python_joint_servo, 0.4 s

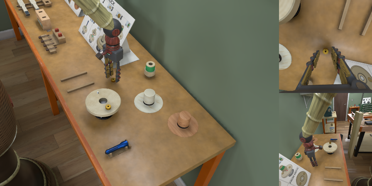R joints 6 40 31 72 0 36 -20, 683 -68 877, 0 0 -100, -25 97 0, 44. Torso joints 333. Camera 208 -961 1790, 41 57 -71, 84 -54 5
arm.servo_j([0.105, 0.706, 0.542, 1.256, -0.001, 0.632, -0.356])
arm.gripper.move(0.044)
torso.move(0.333)

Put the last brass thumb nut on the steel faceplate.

arm.servo_j([0.104, 0.723, 0.547, 1.248, -0.002, 0.617, -0.354])
arm.gripper.move(0.013)
